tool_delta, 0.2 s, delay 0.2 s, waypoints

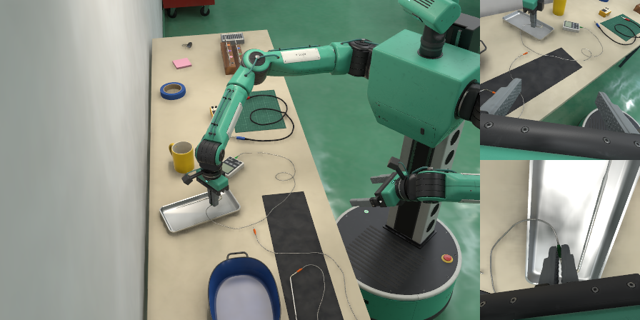R -122 1257 1330, 0 100 -1, -69 0 72, 5. L 332 1061 1153, -65 54 53, 63 -1 78, 110. Camera 2098, -2 63 78, 100 3 0

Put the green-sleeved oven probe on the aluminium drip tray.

R501500520500500500495 L500500499499500500500
